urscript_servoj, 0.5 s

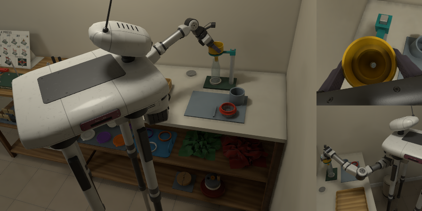R joints -80 93 70 80 78 72 16, 808 335 267, 61 -20 -76, -29 -96 2, 88. Torso joints 660. Base. Camera -76 -905 1104, 27 72 -64, 89 -44 -12
servoj([-1.3992, 1.6257, 1.2181, 1.3986, 1.3677, 1.2568, 0.2800])
rq_move(51)
set_torso([0.660])
set_base([0.000, 0.000, 0.0000])

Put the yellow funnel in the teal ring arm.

servoj([-1.4045, 1.6147, 1.2276, 1.4126, 1.3797, 1.2436, 0.2794])
rq_move(0)
